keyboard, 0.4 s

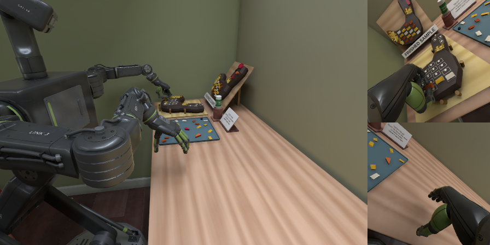R -63 374 607, -1 100 0, 100 1 7, 88, tips 15 -5 124, 21 98 125, 4 98 126, -12 99 122, -28 99 105. L -144 391 1263, -2 100 0, -99 -2 -11, 3, tips 18 -34 106, 19 -59 108, 7 -45 64, -10 -41 58, -21 -41 53. Base. Camera 461, -2 41 91, 100 4 0

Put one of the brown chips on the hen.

L> a2 f2 w2 q1 x3
